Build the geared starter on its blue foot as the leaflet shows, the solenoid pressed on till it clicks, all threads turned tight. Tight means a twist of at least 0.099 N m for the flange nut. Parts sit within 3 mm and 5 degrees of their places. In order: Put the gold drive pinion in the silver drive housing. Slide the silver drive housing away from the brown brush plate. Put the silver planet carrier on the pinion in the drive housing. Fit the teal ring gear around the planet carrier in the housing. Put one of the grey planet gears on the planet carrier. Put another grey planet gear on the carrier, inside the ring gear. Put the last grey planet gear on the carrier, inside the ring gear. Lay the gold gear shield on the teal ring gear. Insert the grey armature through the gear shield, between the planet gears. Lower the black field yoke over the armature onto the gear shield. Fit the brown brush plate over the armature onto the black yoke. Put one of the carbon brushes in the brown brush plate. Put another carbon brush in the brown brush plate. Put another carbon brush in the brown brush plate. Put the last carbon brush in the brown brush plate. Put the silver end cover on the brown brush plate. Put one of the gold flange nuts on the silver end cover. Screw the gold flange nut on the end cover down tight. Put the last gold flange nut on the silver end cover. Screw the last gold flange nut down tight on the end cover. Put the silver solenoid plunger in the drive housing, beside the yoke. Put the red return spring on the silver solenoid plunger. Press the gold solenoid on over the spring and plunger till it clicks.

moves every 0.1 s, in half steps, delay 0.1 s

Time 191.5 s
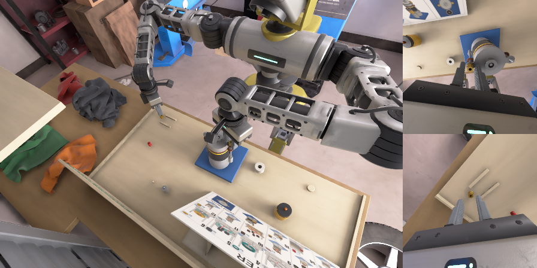C557 R429671396500600500543500410029e435600466 L503639330500600500426500567022e565576294

L500498500500394500500
L500500500500394500500
L500500500500400500500
L500500500500438500500
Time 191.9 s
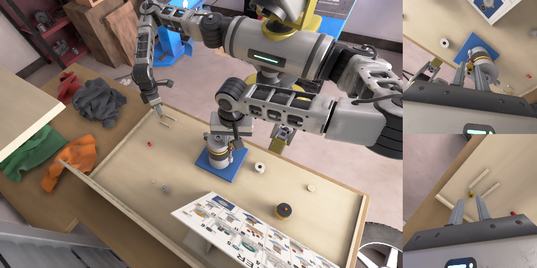C557 R429672396500600500543500410029e435600466 L503639330500600500400500495022e566572295

L500500500500478500500
hold
hold
L500500500500502500478
hold
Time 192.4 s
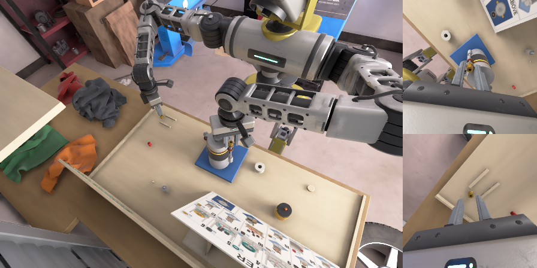C557 R429672396500600500543500410029e435600466 L503639330500600500401500486022e566571296

hold
L502500501
L502500501500506500500
L502500501500544500500
